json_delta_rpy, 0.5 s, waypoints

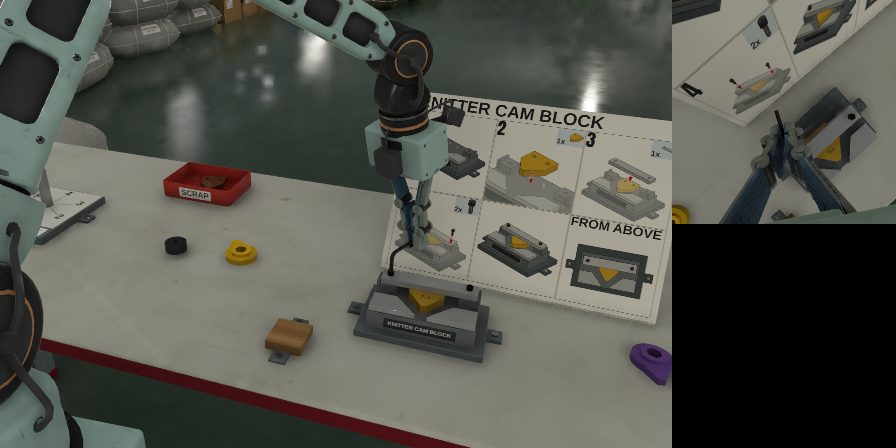R 536 -309 104, 15 -16 -98, -54 -84 5, 4. Base. Camera -229 -340 530, 86 17 -48, 21 -98 3

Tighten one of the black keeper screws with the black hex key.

{"arm": {"position": {"x": -31.1, "y": -22.0, "z": 0.0}, "rotation": {"roll": -0.5, "pitch": -0.4, "yaw": -39.4}, "grip": 0.00}, "base": {"forward": -0.1, "left": 0.0, "turn_left": 0.0}}
